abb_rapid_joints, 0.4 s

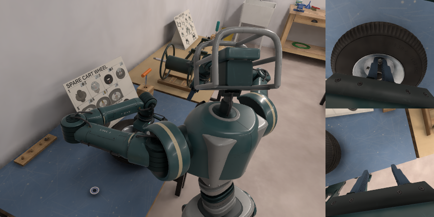R joints 93 56 -69 129 -91 100 41, 392 -199 206, 31 3 -95, 49 -86 14, 64. L joints 84 38 -86 128 -98 95 -61, 341 111 80, 7 3 -100, -49 87 0, 12. Torso joints 383. Base. Camera -394 574 844, 66 -50 -56, -55 -83 10
T_ROB_R: MoveAbsJ [92.7,56.3,-69.4,129.1,-91.2,99.9,40.8], vmax, fine, tool0;
T_ROB_R: g_MoveTo 63.9;
T_ROB_L: MoveAbsJ [83.9,38.0,-86.0,127.9,-97.6,95.0,-61.3], vmax, fine, tool0;
T_ROB_L: g_MoveTo 12.1;
Set_torso [382.7];
Set_base [0.0,0.0,0.0];

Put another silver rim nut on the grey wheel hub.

T_ROB_L: MoveAbsJ [83.6,38.1,-86.2,128.1,-98.0,94.8,-61.3], vmax, fine, tool0;
T_ROB_L: g_MoveTo 22.1;
Set_base [-0.1,-0.1,0.0];
